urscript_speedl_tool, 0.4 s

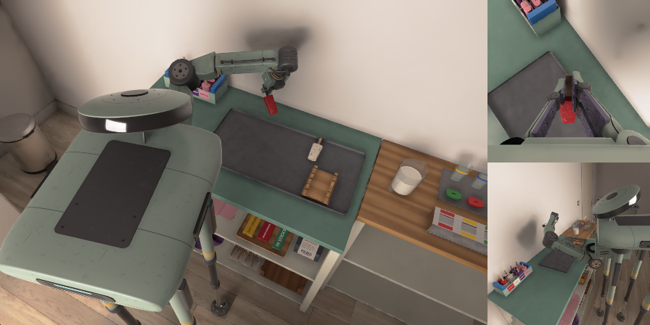R 105 911 1079, -22 88 43, 89 -1 46, 9. Base. Camera 1124, 1 79 61, 100 -2 0

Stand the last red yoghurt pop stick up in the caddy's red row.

speedl(in_tool([0.208, -0.144, 0.093, -0.29, 0.49, 0.40]), a=5)
rq_move(241)
set_base([0.000, 0.000, 0.000])
